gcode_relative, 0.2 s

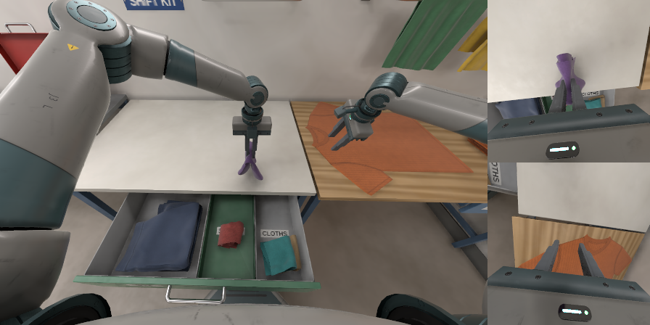R 635 -361 352, 33 0 -94, 94 0 33, 50. L 602 -29 311, 1 0 -100, 0 -100 0, 12. Base. Head 0 49. Camera 135 -3 797, 66 0 -75, 0 -100 0

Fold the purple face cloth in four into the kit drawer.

T1 G91 G1 X-0.2 Y0.3 Z0.3
T2 G91 G1 X-33.3 Y21.7 Z-0.9 A0.0 B0.0 C0.0 S6.2
